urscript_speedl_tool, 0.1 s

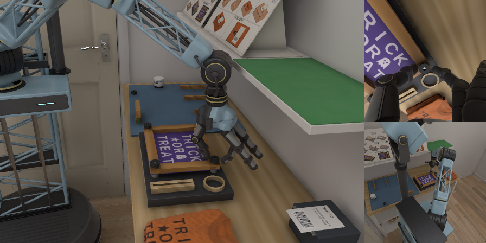R 125 530 837, 7 100 1, 90 -6 -42, 35, tips 0 -30 176, 30 126 156, 0 28 178, -30 124 157. Base. Camera 621, 2 45 89, 100 -4 0

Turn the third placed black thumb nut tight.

speedl(in_tool([0.001, -0.001, -0.006, 0.04, -0.07, -1.79]), a=5)
rq_move(197)
set_thumb([0.000, 0.000, 0.000])
set_index([0.000, 0.000, 0.000])
set_middle([0.000, 0.000, 0.000])
set_ring([0.000, 0.000, 0.000])
set_base([0.000, 0.000, 0.00])
